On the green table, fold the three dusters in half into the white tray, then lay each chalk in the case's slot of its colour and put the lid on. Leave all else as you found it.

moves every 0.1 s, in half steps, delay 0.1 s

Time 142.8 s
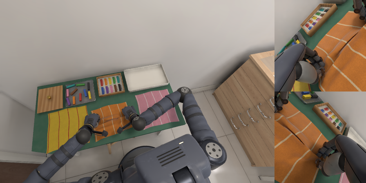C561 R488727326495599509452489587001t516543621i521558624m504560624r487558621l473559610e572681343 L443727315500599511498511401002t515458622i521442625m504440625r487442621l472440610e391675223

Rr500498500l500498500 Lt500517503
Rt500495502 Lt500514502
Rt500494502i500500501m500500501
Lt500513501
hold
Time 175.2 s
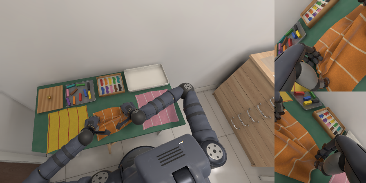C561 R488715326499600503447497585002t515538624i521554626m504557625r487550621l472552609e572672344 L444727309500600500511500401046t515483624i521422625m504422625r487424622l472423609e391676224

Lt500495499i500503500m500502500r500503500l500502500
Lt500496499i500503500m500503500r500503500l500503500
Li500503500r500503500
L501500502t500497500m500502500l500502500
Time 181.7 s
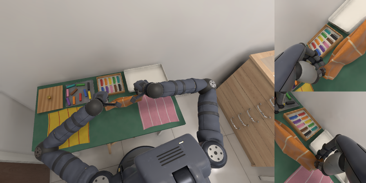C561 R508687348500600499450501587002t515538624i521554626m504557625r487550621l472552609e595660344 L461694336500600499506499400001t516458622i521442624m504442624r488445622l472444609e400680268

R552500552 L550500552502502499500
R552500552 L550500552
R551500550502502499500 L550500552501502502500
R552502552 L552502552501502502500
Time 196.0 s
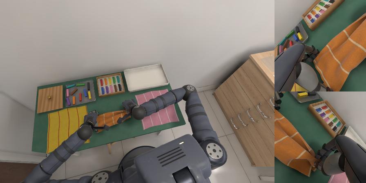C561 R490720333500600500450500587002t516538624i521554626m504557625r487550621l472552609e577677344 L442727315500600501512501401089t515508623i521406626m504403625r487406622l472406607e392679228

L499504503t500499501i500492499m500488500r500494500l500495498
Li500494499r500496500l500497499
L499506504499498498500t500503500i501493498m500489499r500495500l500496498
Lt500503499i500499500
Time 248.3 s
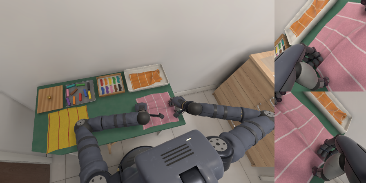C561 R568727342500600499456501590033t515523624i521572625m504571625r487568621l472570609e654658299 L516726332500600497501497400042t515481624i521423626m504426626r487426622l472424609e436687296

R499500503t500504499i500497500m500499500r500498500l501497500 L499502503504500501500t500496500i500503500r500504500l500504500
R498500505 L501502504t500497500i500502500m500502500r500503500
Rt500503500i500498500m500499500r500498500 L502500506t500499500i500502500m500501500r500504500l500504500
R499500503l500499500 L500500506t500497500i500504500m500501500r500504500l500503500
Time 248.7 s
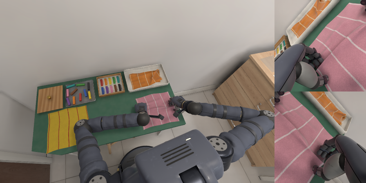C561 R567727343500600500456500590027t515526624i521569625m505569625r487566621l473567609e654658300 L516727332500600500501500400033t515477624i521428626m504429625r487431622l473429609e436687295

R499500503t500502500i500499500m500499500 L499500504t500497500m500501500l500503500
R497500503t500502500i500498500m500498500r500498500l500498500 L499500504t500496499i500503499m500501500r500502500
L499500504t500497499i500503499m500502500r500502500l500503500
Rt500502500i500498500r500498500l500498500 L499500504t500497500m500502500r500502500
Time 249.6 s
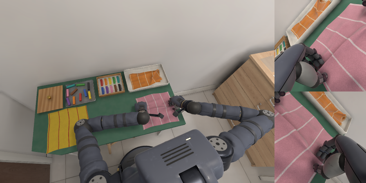C561 R567727344500600500456500590019t516531624i521565625m505565625r487561621l473563609e654658300 L516727334500600500501500400023t516471624i521434625m504432625r487437622l472435610e436687296

R501502502492500496500 Lt500498500i500501500m499500500
R501504502489500493500m500499500r500498500l500498500 L501502502t499499501i500502501m500503500
R500506500490500495500t499496500i500501500m500502500r500506500l500506500 L499502504t499498501m500504501
R501506497492500496500t499499500i501500500m500501500r500502500l500502500 Lt500497500i500504500m500504500r500502500l500502500
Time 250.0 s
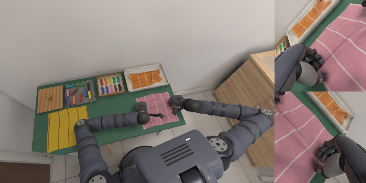C561 R567726344503600495456506589017t516532624i521564625m504564625r487559621l473561609e653659302 L516727334500600500501500400020t515470624i521435625m504434625r487437622l472436610e436687296

R502506495t500503499i500498499m500499500r500498500l500498500 L501500502t500497500i500505500m500505500
R502506493m500499500r500496500l500496500 Li500502500m500501500r500504500l500504500
R503508490i500497500 Lt500497499i500502499m500501499
R503506490 Lt500496499i500502499m500501499r500504500l500503500
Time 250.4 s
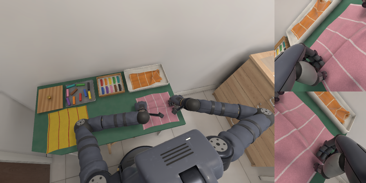C561 R567726344504600493456508589016t515533623i521565625m504564625r487559621l472561609e652659303 L516727335500600500501500400014t515467624i521439625m504437625r487440622l472439610e436687296

R504506488t500501500
Lm500501500
R503508490501500502500 Lt500500501i500501501m500503501
R503506490505500502500 Lt500499501i500502501m500503501
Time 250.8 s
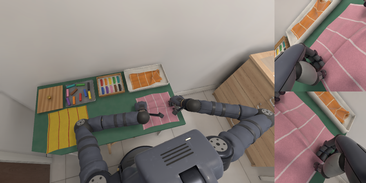C561 R567726343503600494456507589015t516534623i521566626m504564625r487559621l472561609e653659302 L516727335500600500501500400009t515463623i521441625m504438625r487444622l472441610e436687296

R502504493505500502500 L500500500i500503501m500504501
R501504496505500502500 Li500501500m500501500r500503500l500503500
R501502497505500502500i500497499 Lt500496499i500503499m500502499r500504500l500505500
R501502497505500502500t499500502i500494500m500496501r500498500l500498500 Li500503499m500503499
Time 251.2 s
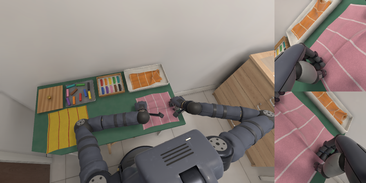C561 R568727342501600498456502590014t516535623i521564626m504564625r487559621l472561609e654658300 L516726335500600500501500400006t515463624i521443626m504441626r487445622l472443610e436687296

R500500500503500501500t499501501i500495500 Lt500496499
R500500500t500502501i500495500m500495500
Ri500498499m500499499r500497500l500497500 Lr500501500
Rt500504499i500497499m500498499r500496500l500496500
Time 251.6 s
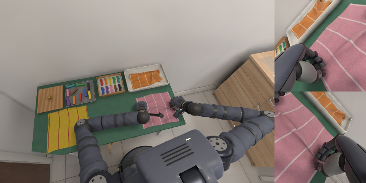C561 R568727342500600500456500590008t515535624i521558626m504560625r487557621l472559609e654658299 L516727335500600500501500400002t515460624i521444625m504443625r487448622l472446609e436687296

Rt500505498 Lt500499500
Ll501501500
Li500501500
Rt500501500 Lt500499500
Lr500501500
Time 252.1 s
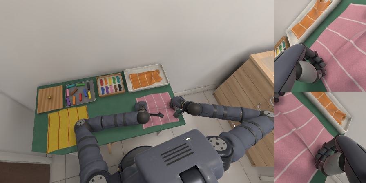C561 R568727342500600500456500590002t515540623i521556625m504558625r487553621l472555609e654658299 L516727335500600500501500400002t515460624i521444626m504443625r487448622l473447609e436687296

Lt499500500
Rt501503499i500498499
Rt501507498i500496499m500498500
Ri500496499
Rt501506498
Rt501507498i499495499m501498499r500499500l500499500
L500500500
R500498500t501506498 L500498500
R500496500t501505498r500499500l500499500 L500496500
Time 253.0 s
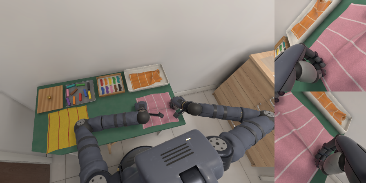C561 R568727342500600500456500590000t515541623i521555625m504557625r487553621l472554609e654658299 L516727335500600500501500400002t515461624i521444626m504443625r487449622l473447609e436687296

R501496502t500504499i500496499 L500496500
R499494503t500502499i500497499m500499500 L500494500
R499492503i500498499 L500490500t501500500
R499488503t500501499 L500488500
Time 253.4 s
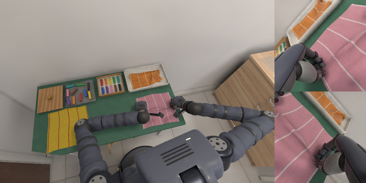C561 R568726343500600500456500590000t515541623i521555625m505557624r487552621l472554609e654658299 L516726335500600500501500400002t515461624i521444626m504444625r487449622l473447609e436686296

R499486504t500501500 L500486500
R498484505t500502500 L500484500
R498484505t501505499i500497499 L500484500e499486504
R498486505 L499486498
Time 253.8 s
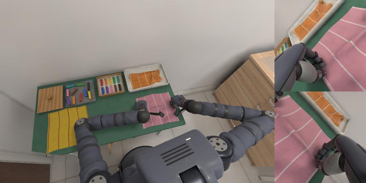C561 R567723344500600500456500590000t515540623i521555625m505556625r487552621l472554609e655657299 L516723335500600500501500400002t515461624i521444626m504444625r487449622l473447609e436685297

R499488504t500503499 L499488498
Rt500501500i500498500
Ri500499500
Rt500499500r500499500
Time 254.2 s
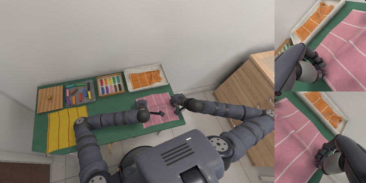C561 R567720344500600500456500590000t515541624i521555625m505556625r487552621l472554609e654656299 L516720334500600500501500400002t515461624i521444625m504444625r487449622l473447609e436683297

Rl500499500
R500498500 L500498500
R498492501 L500492500
R499484503 L500484500
R499478503 L500478500
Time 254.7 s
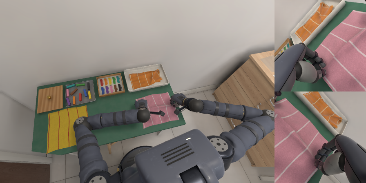C561 R567719345500600500456500590001t515539624i521554625m505556625r487551621l472553609e654656299 L516719335500600500501500400002t515461624i521444625m504444625r487449622l473447609e436683297

R497474503 L500474500
R497466503t500500501m499500501 L498466501
R498460505 L498460501
R498458507 L500458500
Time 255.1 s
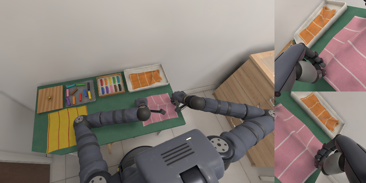C561 R567712345500600500456500590001t515539624i521554625m504556625r487551621l472553609e655655299 L515713335500600500501500400002t515461624i521444625m504444625r487449622l473447609e436681299

R496456508r500499500l501499500 L501458502
R494458508i500499500 L498456507e505472513
R494458513t500501499m500499499 L497456510e500470513
R493456517r500499500l500499500 L494458513
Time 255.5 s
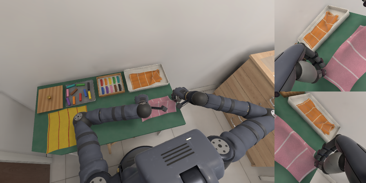C561 R566703347500600500456500590001t515539625i521554625m504556626r487550621l473552609e654653300 L515703336500600500501500400002t515461624i521445625m504444625r487449622l473447609e437676301

R492458520 L493458517
R490460525t500501500 L491460524
R489464529 L492464530t500502500i500499500r500494500l500495500
R485474537 L488474538
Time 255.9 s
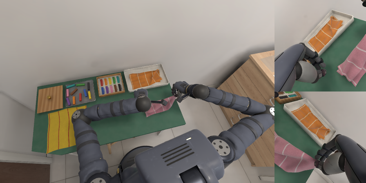C561 R564694352500600500456500590000t515539624i521554625m504555625r487549621l473551609e652653304 L514694340500600500501500400002t515461624i521445625m504444625r487449622l473447609e437670303

R483484544 L485484543l500495500
R483494548e476498534 L482494546
R484502550500498500500e475498532 L481500549
R484502550e476508529 L483502548
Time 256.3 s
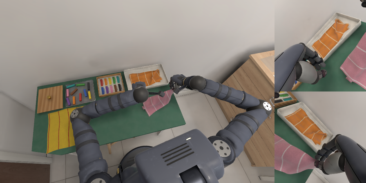C561 R560691362500600499455501590000t515539624i521554625m504555625r487549621l473551609e647653312 L511691350500600499501499400004t515463624i521444625m504444625r487443622l473441609e436667304

R482502546 L484502546
R485504541 L485502541
R487504536 L487504536500498500500
R490502531 L490502531
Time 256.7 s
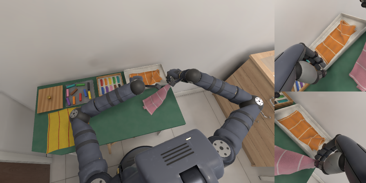C561 R557692372500600499455501589000t515539624i521554625m504555625r487549621l473551609e642655318 L507692360500600499501499400004t515463624i521444625m504444625r487443622l473441609e436667304

R491500524 L491500524
R494500519 L493500517e498492501
R496500512 L496502512
R498500505
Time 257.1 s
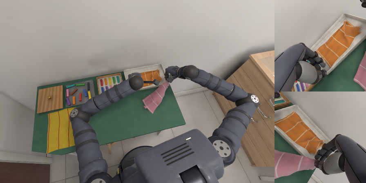C561 R555692377500600499455501589000t515539624i521554625m504555625r487549621l473551609e639656321 L505692365500600499501499400004t515463624i521444625m504444625r487443622l473441609e436666304

L498500501
hold
hold
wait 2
L505506496t500501500i500499500m500499500r500498500l500499500
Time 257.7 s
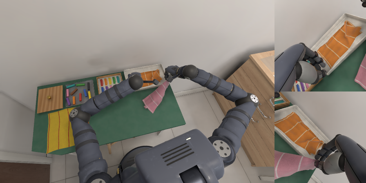C561 R555692378500600500455500589000t515539624i521554625m504555625r487549621l473551609e638656322 L505692365500600499501499400004t515463624i521444625m504444625r487443622l473441609e436666304

L512512492t500504500i500496500m500496500r500495500l500496500
L516518486i500496500
L521522482500502500500t500504500i500496500m500496500l500496500
L523526481t500505500i500495500m500496500r500496500l500496500
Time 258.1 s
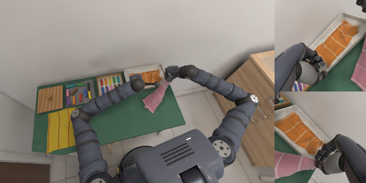C561 R555692378500600500455500589000t515539624i521554625m504555625r487549621l473551609e638656322 L508695363500600499501499400011t515466624i521440625m504440625r487439622l473437610e437667304

L525528481m500496500
L524532479t500505500i500495500m500494500r500494500l500495500
L523532479m500496500r500496500
L521532480500502500500t500505500i500495500m500495500r500495500l500495500
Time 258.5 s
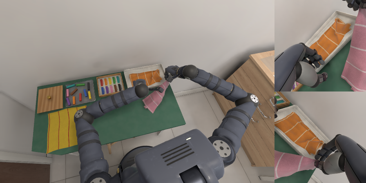C561 R555692378500600500455500589000t515539624i521554625m504555625r487549621l473551609e638656322 L513702359500600500501500400022t515472624i521435625m504434625r487434622l473432610e439671304

L519532483
L517532483t500505500i500496500m500496500r500496500l500496500
L516530484t500504500i500497500m500497500r500497500l500496500
L511522488i500497500
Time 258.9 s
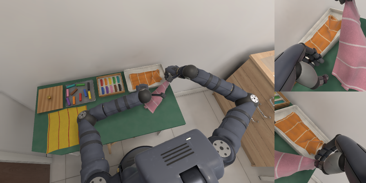C561 R555692378500600500455500589000t515539624i521554625m504555625r487549621l473551609e638656322 L517709355500600500500500400032t515477624i521430625m504429625r487429622l473427610e442676304

L508516493
hold
L500502500
hold
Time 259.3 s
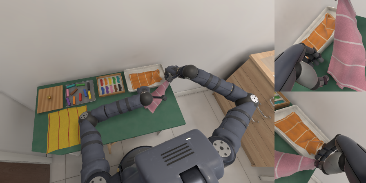C561 R555692378500600500455500589000t515539624i521554625m504555625r487549621l473551609e638656322 L519712354500600500500500400036t515478624i521427625m504428625r487428622l473425610e443678303

hold
L501506502500494500500t500499500l500501500e506496504
L504512505500486500500t500498500i500503500m500502500r500502500l500502500
L508516510500482500500t501495500i500502500m500501500
L508522512500478500500t500497500i500503500m500502500r500503500l500502500
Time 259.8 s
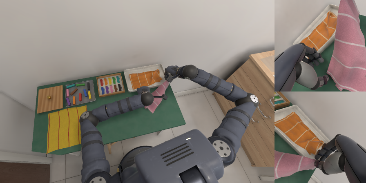C561 R555692378500600500455500589000t515539624i521554625m504555625r487549621l473551609e638656322 L519713355500600500507500400033t515477624i521429625m504429625r487429622l472427610e444678304

L506524513500478500500t500497500l500502500
R500500500 L508522510500480500500t500494499i500504499m500502500
L505522507501486502500t500499500i500501500m500500501
L503522503501492502500t500502500m500501500
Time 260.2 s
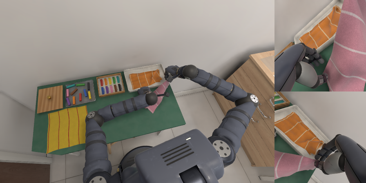C561 R555692378500600500455500589000t515539624i521554625m504555625r487549621l473551609e638656322 L521719357500600499522499402025t515472624i521432625m504431625r487431622l472429610e450681305

L503520501502494499500m500501500
L500520500
L500520500500496500500
L500516500500496500500
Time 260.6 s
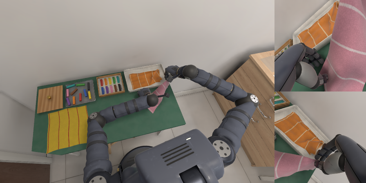C561 R555692378500600500455500589000t515539624i521554625m504555625r487549621l473551609e638656322 L521723358500600500526500403028t515475624i521432625m504432625r487431622l472429610e452683304

L500508500500498500500
hold
hold
Lt500498500i500503500m500502500r500503500l500503500
Lt500497500i500502500m500501500r500506500l500506500
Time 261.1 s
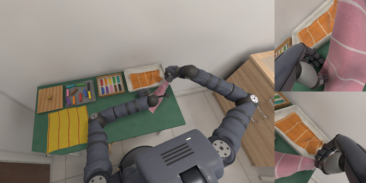C561 R555692378500600500455500589000t515539624i521554625m504555625r487549621l473551609e638656322 L521725358500600500527500404028t515475624i521432625m504432625r487431622l472429610e453684304

Lt500498500i500502500m500502500r500502500l500502500
Lt500497500i500502500r500505500l500505500
Lt500498500i500503500m500503500r500501500l500501500
Li500501500m500501500r500504500l500504500
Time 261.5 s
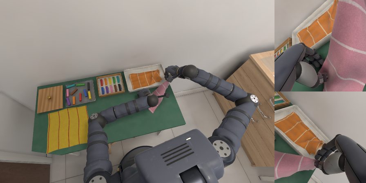C561 R555692378500600500455500589000t515539624i521554625m504555625r487549621l473551609e638656322 L521725358500600500527500404022t515471624i521435625m504434625r487436622l472434610e453684304

Lt500494499i500504499m500502500r500503500l500503500
Lt500499500i500501500m500501500
Lt500496499i500503499r500502500l500502500
Lt500502500i500499500
Lt500497500i500501500m500501500r500501500l500501500
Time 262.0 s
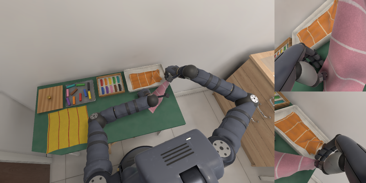C561 R555692378500600500455500589000t515539624i521554625m504555625r487549621l473551609e638656322 L521725358500600500527500404016t515468623i521438625m504436625r487440622l472438610e453684304

Lt500500501i500501501m500503500r500498500l501498500
Lt500499500i499500500m500501500r500501500l501501500
Lt500500501i500501500m500502500r500498500l500498500
Lt500497500i500502500m500501500r500504500l500504500
Lt500498500m500503500r500501500l500501500
Lt500497499i500501500m500501500r500504500l500504500
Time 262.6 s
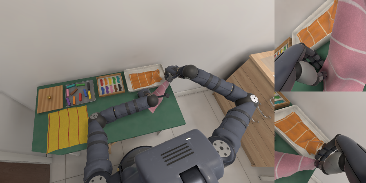C561 R555692378500600500455500589000t515539624i521554625m504555625r487549621l473551609e638656322 L521725358500600500527500404012t515466624i521439625m504439625r487440622l472438610e453684304

Lt500493498i500503499m500502499
Lt501490497i500505498m500503499r500503500l500503500
Lt501491497
hold
